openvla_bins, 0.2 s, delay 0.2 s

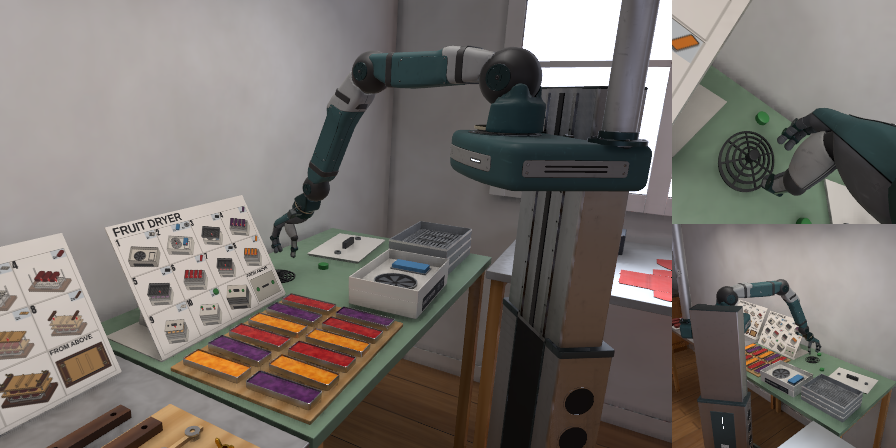R -153 80 1488, -2 97 25, -73 -19 66, 50, tips 15 14 125, 24 79 126, 7 80 125. Base. Camera 548, 2 -97 -26

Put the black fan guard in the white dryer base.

124 130 127 128 128 128 133 128 128 128 128 128 128 128 128 128 128 128 128
